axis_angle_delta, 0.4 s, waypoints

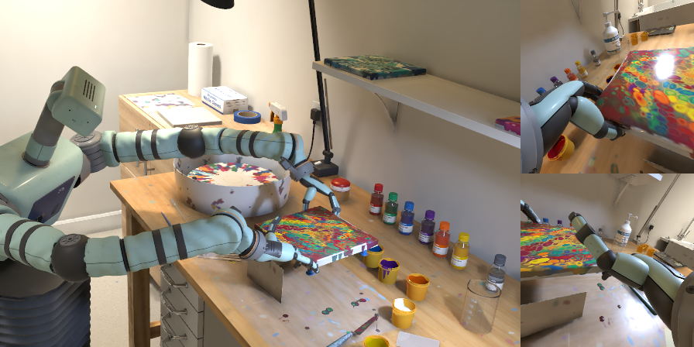R 825 -96 113, 7 56 -83, 98 11 16, 43, tips 99 28 40, 17 61 105, 4 106 102. L 853 151 118, 7 -45 -89, -99 -17 0, 48, tips 12 -9 105, 18 -69 105, 4 -70 105. Camera 1035 -1252 799, -22 90 -37, 96 26 6

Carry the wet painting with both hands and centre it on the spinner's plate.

right position: 0.1 0.1 1.0; rotation: -0.52 -0.59 0.62 0.2; gripper: 4.2; thumb: 0.0 -0.1 0.0; index: 0.1 0.2 0.0; middle: 0.0 -0.3 0.1
left position: 0.1 -0.1 1.1; rotation: 0.58 -0.70 0.42 0.1; thumb: 0.1 0.0 -0.1; index: 0.1 0.0 0.0; middle: 0.0 0.0 0.0
